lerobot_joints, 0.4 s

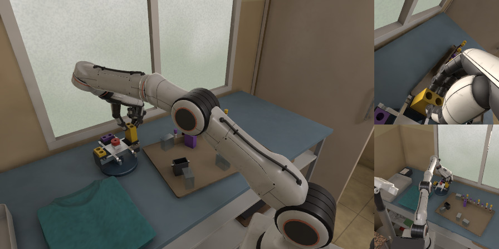R joints 2 53 41 -77 118 64, 758 -168 177, -1 -2 -100, -29 -96 3, 23, tips 21 44 176, 33 88 178, 9 89 177, -14 60 79, -31 60 72. Torso joints 512. Base. Camera 121 467 709, 42 -74 -52, -87 -50 1
{"j1.pos": 2.3, "j2.pos": 52.6, "j3.pos": 41.5, "j4.pos": -77.0, "j5.pos": 117.9, "j6.pos": 64.2, "grip.pos": 17, "thumb_x.pos": 21.0, "thumb_y.pos": 44.1, "thumb_z.pos": 175.8, "index_x.pos": 33.4, "index_y.pos": 88.3, "index_z.pos": 178.1, "middle_x.pos": 8.6, "middle_y.pos": 88.8, "middle_z.pos": 177.3, "ring_x.pos": -14.0, "ring_y.pos": 60.3, "ring_z.pos": 79.3, "little_x.pos": -31.1, "little_y.pos": 59.6, "little_z.pos": 72.1, "t1.pos": 512.2, "forward.pos": 0.0, "left.pos": 0.0, "turn_left.pos": 0.0}

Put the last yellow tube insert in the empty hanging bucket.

{"j1.pos": 2.2, "j2.pos": 52.6, "j3.pos": 42.1, "j4.pos": -76.5, "j5.pos": 117.1, "j6.pos": 65.0, "grip.pos": 6, "thumb_x.pos": 23.3, "thumb_y.pos": 63.3, "thumb_z.pos": 169.4, "index_x.pos": 31.8, "index_y.pos": 76.8, "index_z.pos": 174.7, "middle_x.pos": 8.2, "middle_y.pos": 79.0, "middle_z.pos": 173.4, "ring_x.pos": -14.2, "ring_y.pos": 60.6, "ring_z.pos": 79.1, "little_x.pos": -30.6, "little_y.pos": 59.6, "little_z.pos": 71.9, "t1.pos": 512.2, "forward.pos": 0.1, "left.pos": 0.0, "turn_left.pos": 0.0}
